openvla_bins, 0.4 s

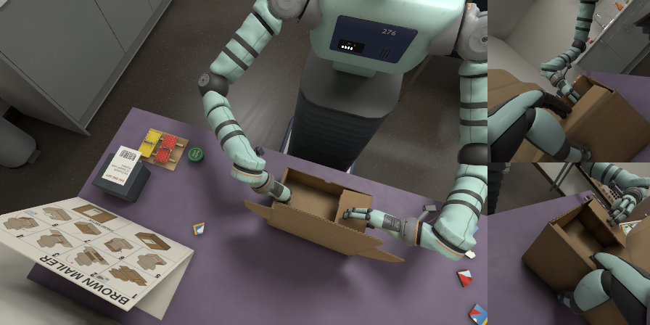R 102 107 863, -1 38 92, 91 39 -15, 3, tips 11 32 103, 19 47 103, 4 48 103. L 303 153 763, -37 23 90, 86 45 24, 57, tips 13 -5 105, 18 -75 106, 4 -75 105. Base. Camera 850, -6 -41 -91

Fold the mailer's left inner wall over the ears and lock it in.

128 128 128 128 128 128 0 128 128 128 128 126 126 128 128 128 130 132 136 119 150 119 138 128 125 128 128 132 128 128 132 128 128 128 128
